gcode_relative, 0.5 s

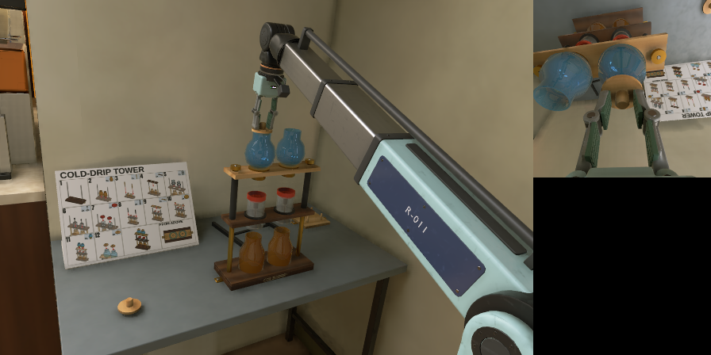R 829 -72 1241, 17 -1 -98, 10 100 0, 30. Camera -78 466 1433, 81 -50 -32, -50 -86 9

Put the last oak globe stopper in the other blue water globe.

G91 G1 X-0.3 Y24.9 Z31.4
